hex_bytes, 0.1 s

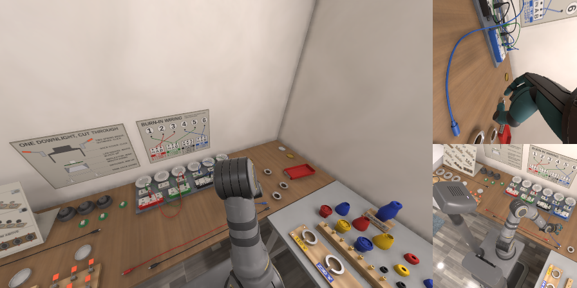R 213 651 518, 54 81 22, -30 -5 95, 11, tips 14 23 90, 14 56 92, 6 37 62. Base. Camera 756, 0 57 82, 100 0 0

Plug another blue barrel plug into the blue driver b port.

7F17A18D8877812862DC9800800800800800800800800800800800800
